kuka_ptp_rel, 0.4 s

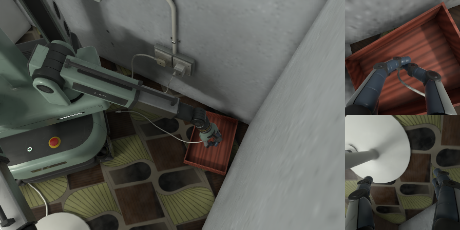R joints -19 83 196 0 -83 -71, 627 32 193, 0 0 -100, 0 100 0, 126, tips 0 -75 146, 12 74 147, -12 74 147. L joints 64 65 141 6 -41 48, 335 709 58, 24 34 -91, 46 -87 -20, 0, tips 0 6 141, 12 9 140, -12 -16 148. Torso joints 5. Camera 679 419 1277, -40 10 -91, 29 96 -2

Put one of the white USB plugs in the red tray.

L: PTP_REL {A1 0.03, A2 -1.59, A3 7.6, A4 0.60, A5 2.15, A6 -0.54}
